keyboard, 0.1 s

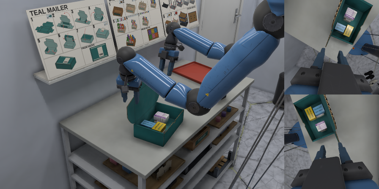R 123 594 1336, -16 97 -18, -76 0 65, 43. L -45 592 1042, 6 97 23, 96 1 -30, 44. Base. Camera 840, 0 48 88, 100 0 0

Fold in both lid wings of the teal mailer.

R> a4 w6 q3 L> a4 f1 w5 e3
